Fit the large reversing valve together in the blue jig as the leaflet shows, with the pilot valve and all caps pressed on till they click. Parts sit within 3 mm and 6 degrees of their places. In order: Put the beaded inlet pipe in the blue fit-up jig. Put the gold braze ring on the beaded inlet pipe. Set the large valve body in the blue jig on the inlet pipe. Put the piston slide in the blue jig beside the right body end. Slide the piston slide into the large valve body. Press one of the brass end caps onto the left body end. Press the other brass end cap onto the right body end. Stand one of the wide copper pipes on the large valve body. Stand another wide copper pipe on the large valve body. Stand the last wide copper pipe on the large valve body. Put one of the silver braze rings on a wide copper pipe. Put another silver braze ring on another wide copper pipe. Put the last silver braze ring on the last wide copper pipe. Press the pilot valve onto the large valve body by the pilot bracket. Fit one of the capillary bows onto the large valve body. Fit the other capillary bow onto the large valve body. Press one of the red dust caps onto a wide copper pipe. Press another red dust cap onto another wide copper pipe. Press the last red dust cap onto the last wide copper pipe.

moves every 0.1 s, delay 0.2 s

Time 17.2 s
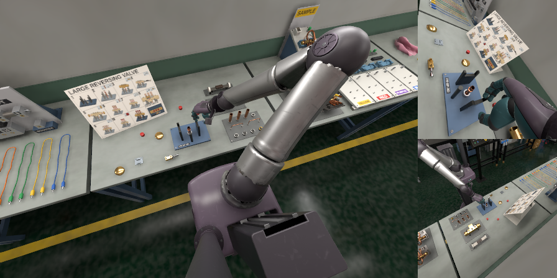C562 R497668365498600502411497546032t515523624i524571625m506570625r490540566l479539559e568549323

R570500505
R571500505
R571499505
R570499505
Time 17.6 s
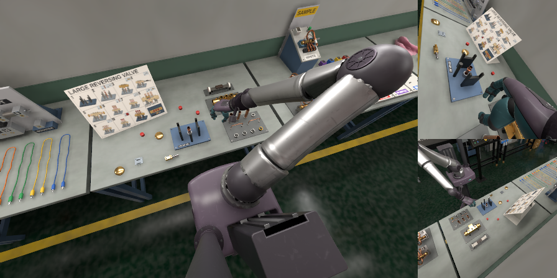C562 R521668367497600502411497546032t515523624i524571625m506570625r490540566l479539559e582551312

R570500505500500500500
R570500505
R571500505
R570501505e515511489
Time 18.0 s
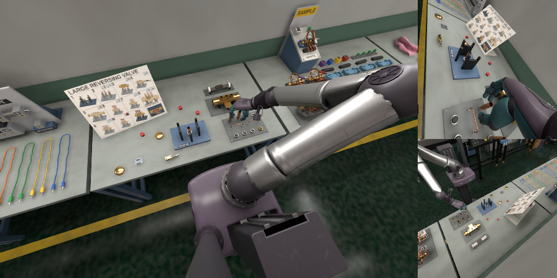C562 R545668370497600502411497546032t515523624i524571625m506570625r490540566l479539559e590553302

R570504505e515515494
R565514505
R559527504
R545542503
